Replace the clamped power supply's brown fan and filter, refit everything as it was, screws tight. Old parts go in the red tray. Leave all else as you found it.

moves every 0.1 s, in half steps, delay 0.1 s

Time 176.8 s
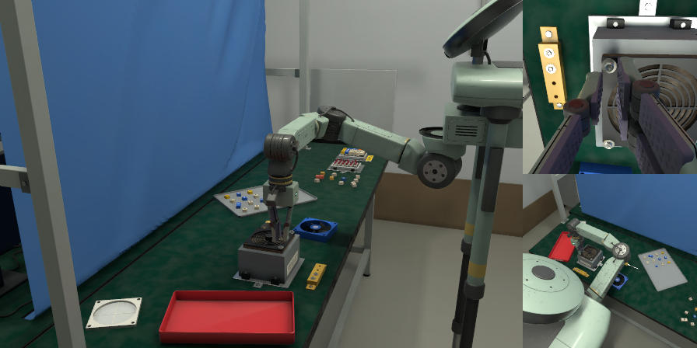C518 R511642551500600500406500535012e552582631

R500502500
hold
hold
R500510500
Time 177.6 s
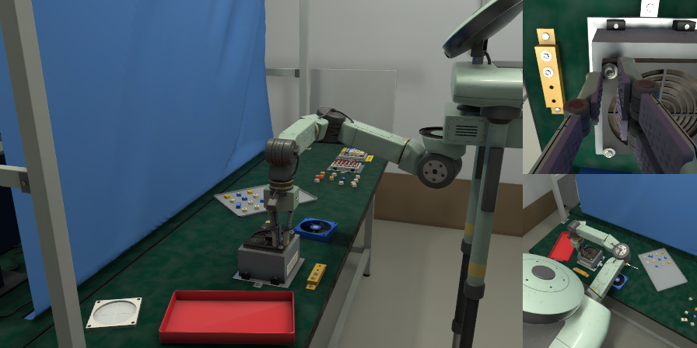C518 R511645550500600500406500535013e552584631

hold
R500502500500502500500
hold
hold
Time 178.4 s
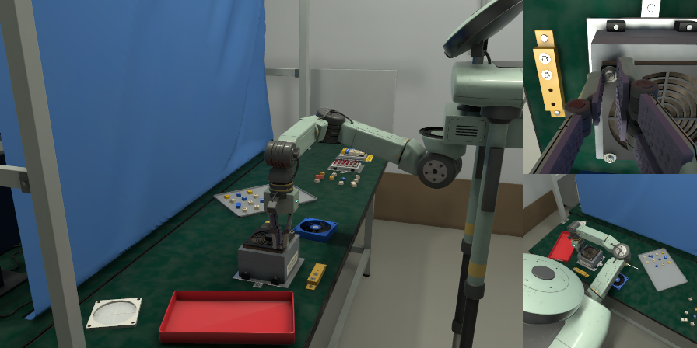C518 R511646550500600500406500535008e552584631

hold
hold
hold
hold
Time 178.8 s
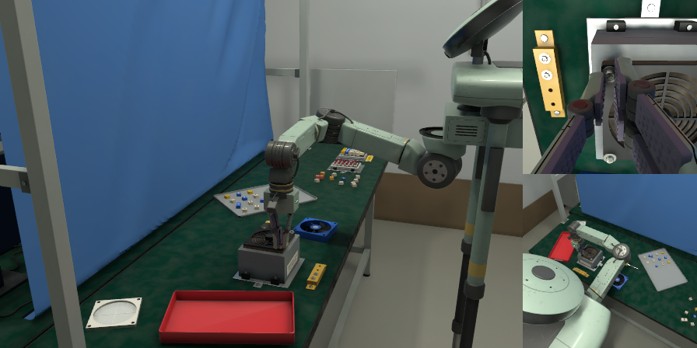C518 R511646550500600500407500535008e552584631

R500490500
R500478500
R503460501
R514452504
R546468512
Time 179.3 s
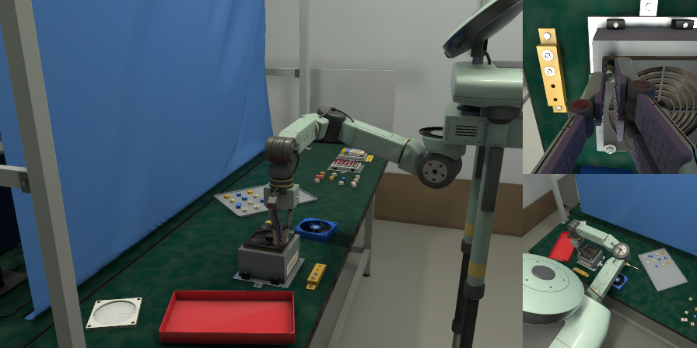C518 R512640551500600500407500535007e553581631

R578496520
R590532525
R585562522e520526546
R569584517e510538537
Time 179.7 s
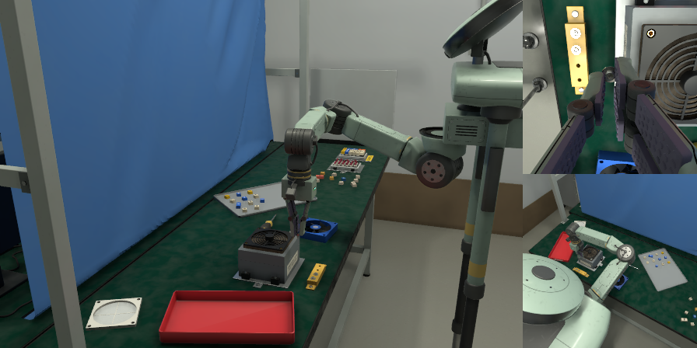C518 R527642555499600500407499536007e559581641

R553588514
R532570508
R516552505
R505526503
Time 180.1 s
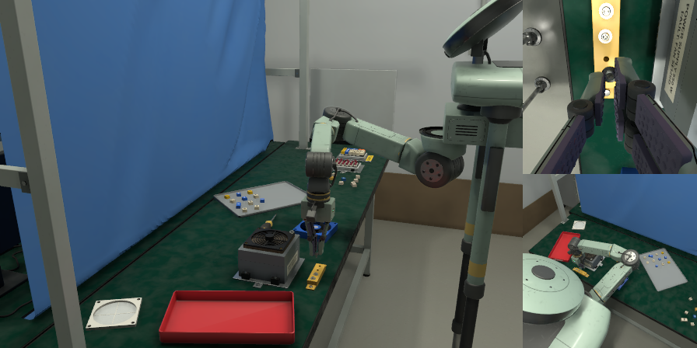C518 R537658557500600500406500535007e559588645

hold
hold
hold
R498514501
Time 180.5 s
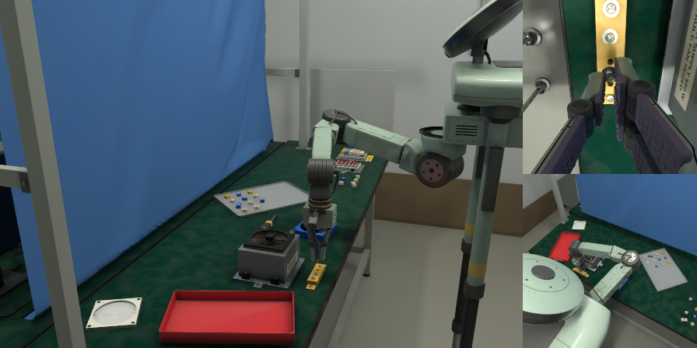C518 R537660558500600500407500535007e559588645

R500528500
R499530498
R499524498
R500518500
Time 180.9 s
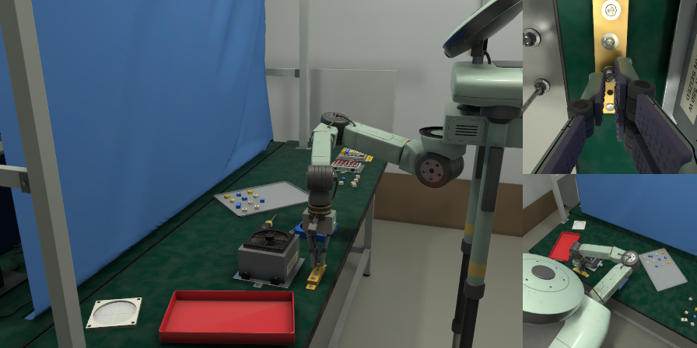C518 R537666557500600500407500536007e558591644

R500514500
R500508500
hold
R500500500
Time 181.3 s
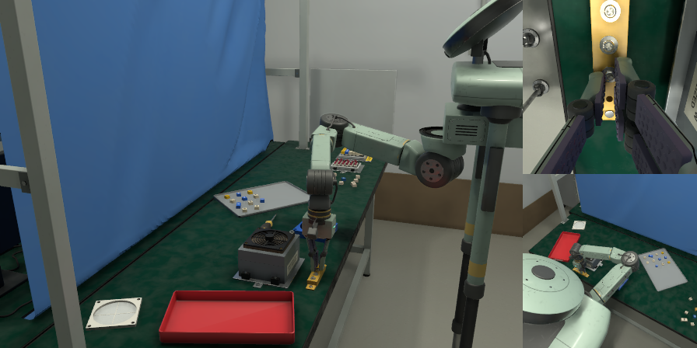C518 R537668557500600500407500535007e558592644

hold
R500500500500500500504
hold
hold
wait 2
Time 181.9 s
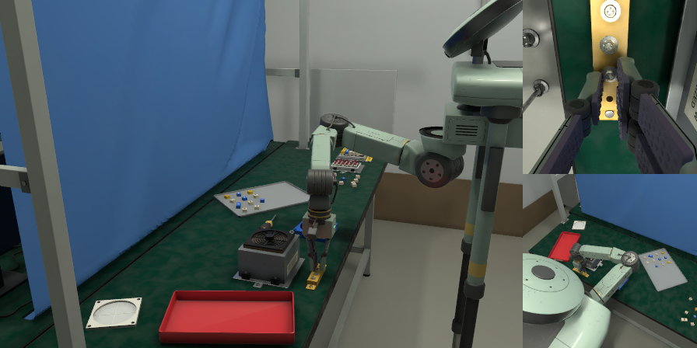C518 R537668557500600500407500535012e558592644

hold
R498474501
R495442504
R488412515
R477394525
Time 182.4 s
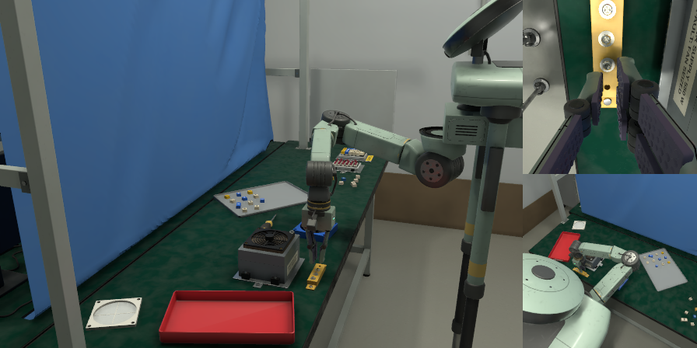C518 R536657559500600500407500535012e560586645

R462386538
R453398547
R440434560
R435478564
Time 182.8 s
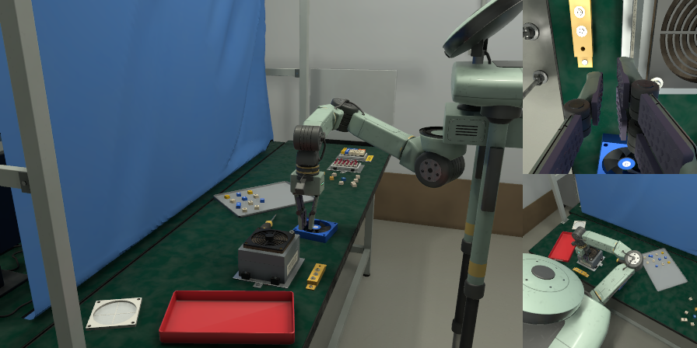C518 R526636568500600500406500535012e566579650

R454520545
R477540520
R494532506
R500512500
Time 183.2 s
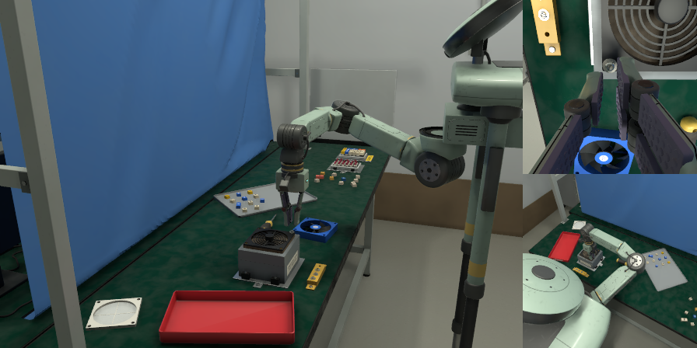C518 R520642574500600500406500535012e567583652

hold
hold
R501510502
R503518501
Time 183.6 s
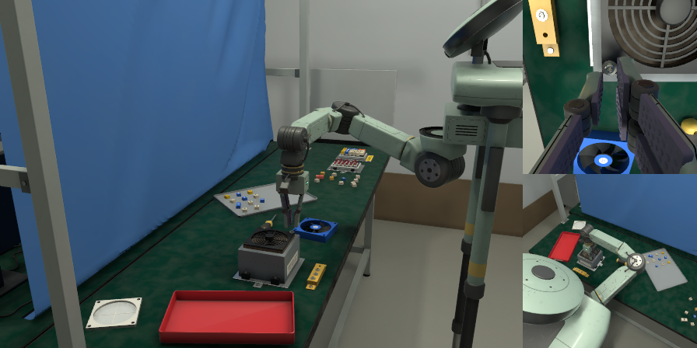C518 R520643574500600500406500535012e567583652

R502520499
R500518500
R500512500
R500504500
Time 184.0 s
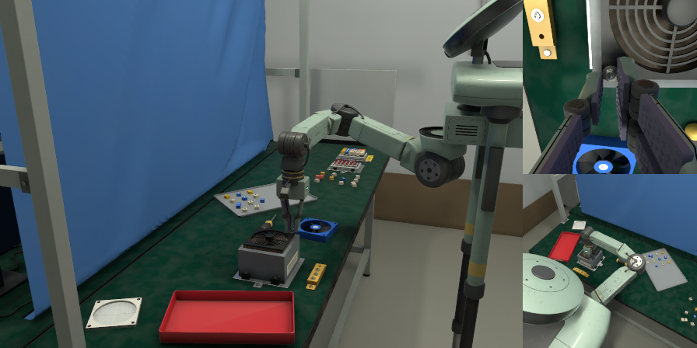C518 R520646575500600500407500535012e566585652

hold
hold
R500502500500498500494
R500502500500498500494
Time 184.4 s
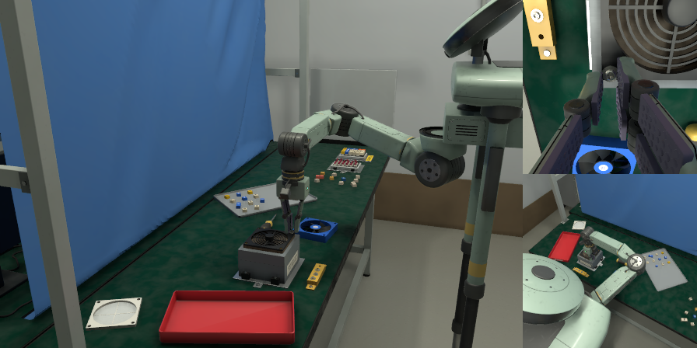C518 R520646575500600500406500535012e566585652

R500502500500500500494
hold
hold
hold
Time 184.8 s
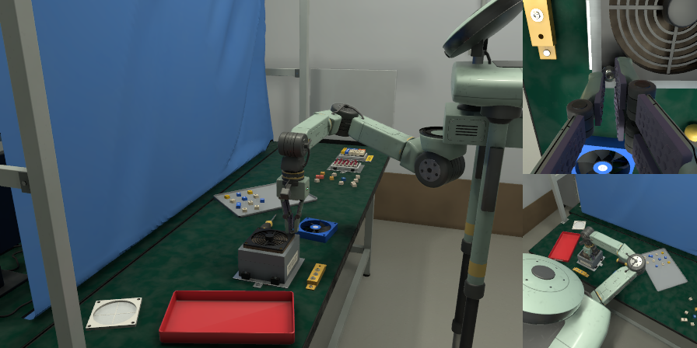C518 R520646575500600500406500535008e566585652

hold
hold
R500488500
R502474499
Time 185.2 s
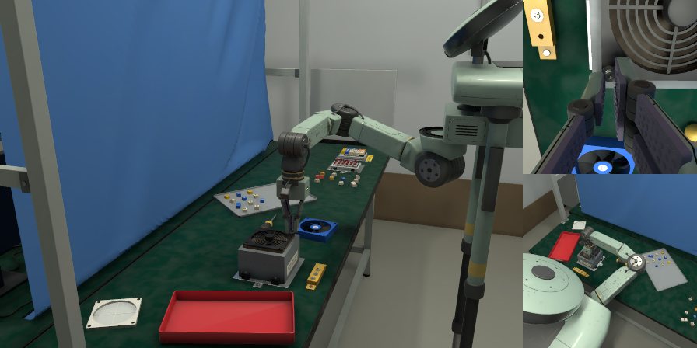C518 R520645575500600500406500535007e566584652

R513452494
R527446485
R553486468
R576540456
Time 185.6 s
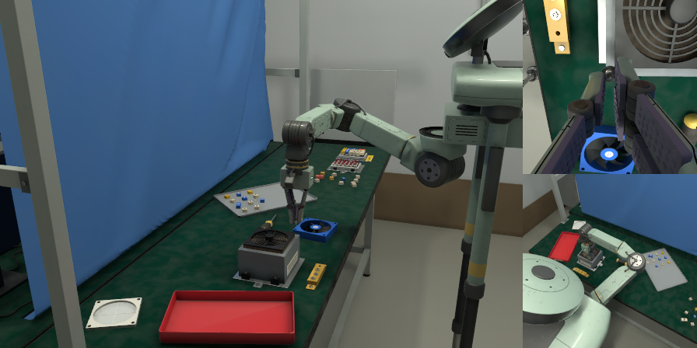C518 R526638571500600500406500535007e568580651

R574584456e484530495
R560600465
R535586480
R516562492
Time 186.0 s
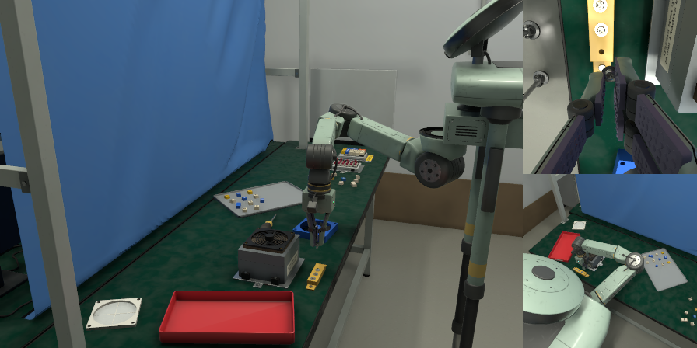C518 R539656564500600500406500535007e564586650

R505532496
hold
R500500500
hold
R500502500
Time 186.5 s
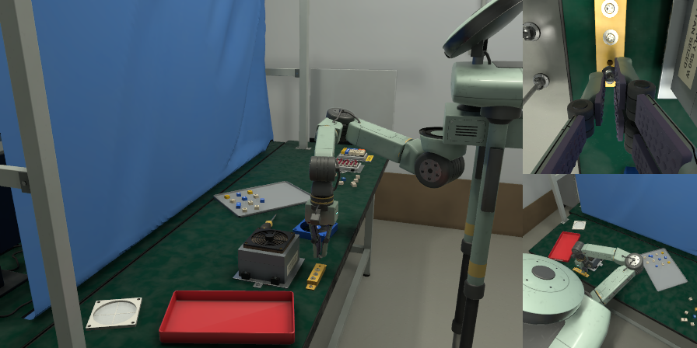C518 R540660563500600500406500535007e563588650

R500514500
R500526500
R500528500
R500524500
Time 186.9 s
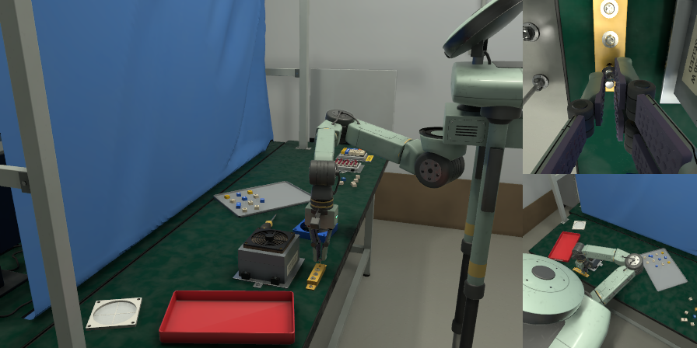C518 R540665563500600500406500535007e562590650

R500518500
R500514500
R500508500
hold
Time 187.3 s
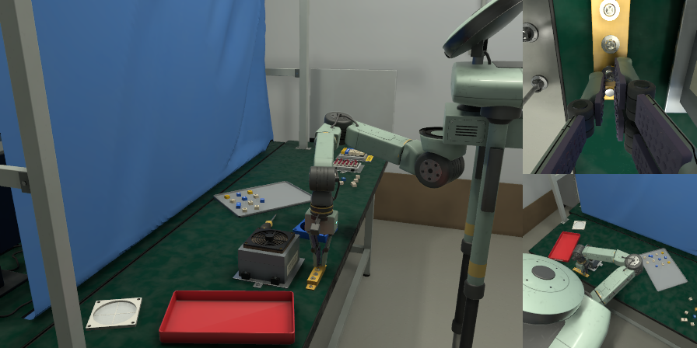C518 R540668563500600500406500535007e562592650

R500500500
hold
R500500500500500500504
hold
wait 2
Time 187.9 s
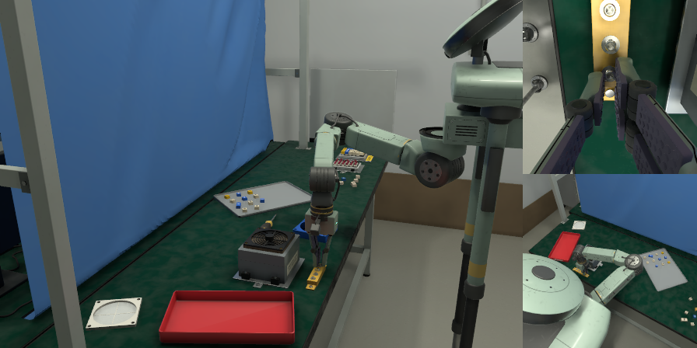C518 R540668563500600500406500535012e562592650

hold
hold
R500480500
R500458500
R501436502
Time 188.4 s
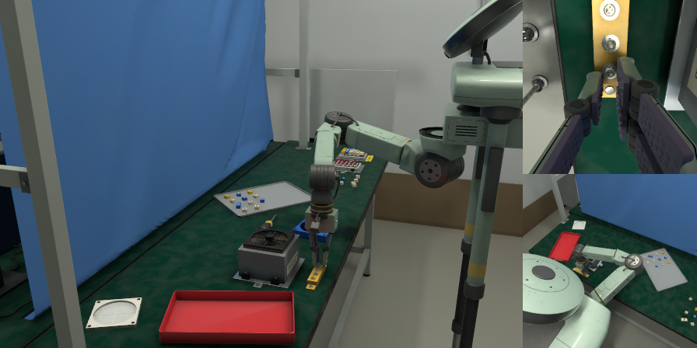C518 R540664563500600500406500535012e563589650

R500422500
R500416500
R500414500
R500428500
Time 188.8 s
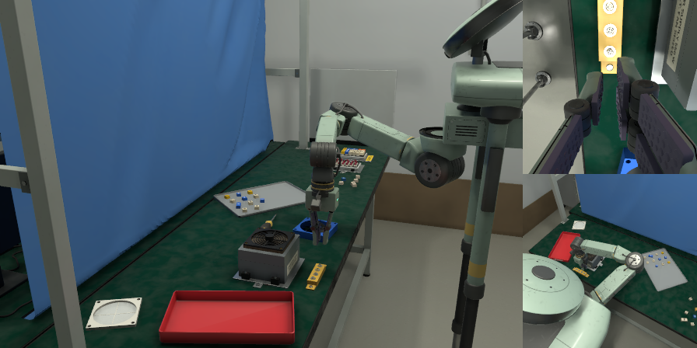C518 R540646563500600500406500535012e566581650

R500444500
R500472500
R498490501
hold
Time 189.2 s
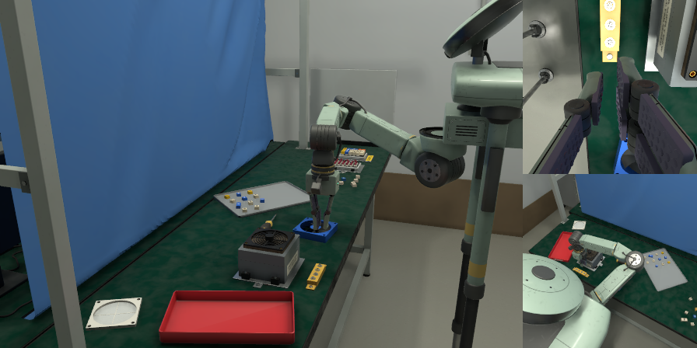C518 R540638563500600500406500535012e567578650

hold
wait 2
B500501500
B500503500
B500507500
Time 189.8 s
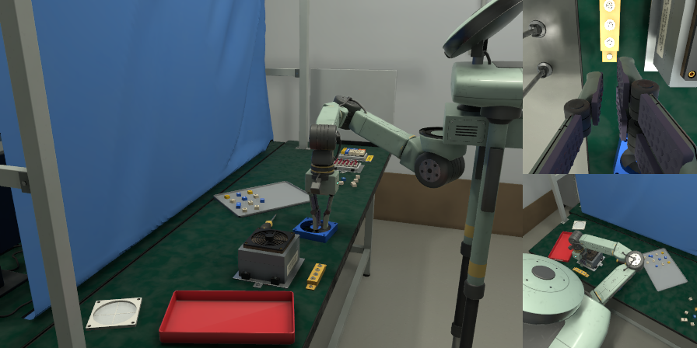C518 R539638563500600500406500535012e567578649

B500511500
B501515500
B501518500
B501522500
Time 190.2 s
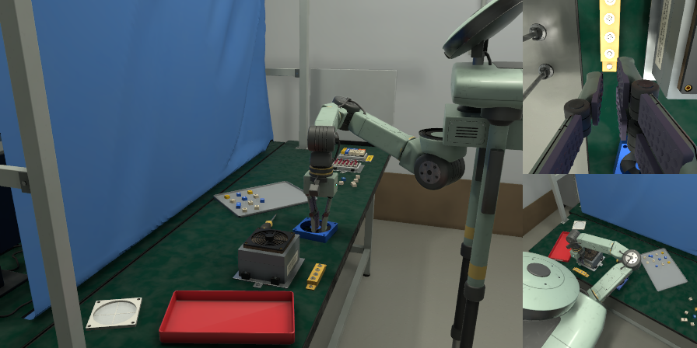C518 R537638558500600500406500535012e565578644

B501525500
B501528500
B501531500
B501533500
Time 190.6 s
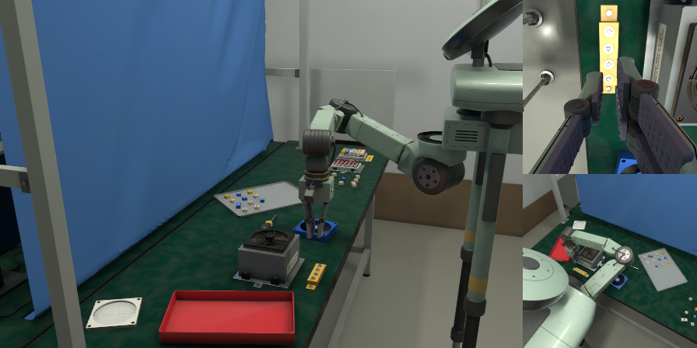C518 R533638546500600500406500535012e560578633

B501536500
B501538500
B502540500
B502542500
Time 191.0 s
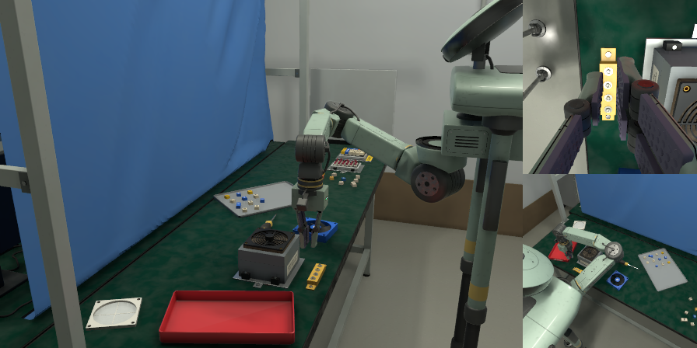C518 R527638531500600500406500535012e554578617

B502543500
B501543500
B501545500
B501545500
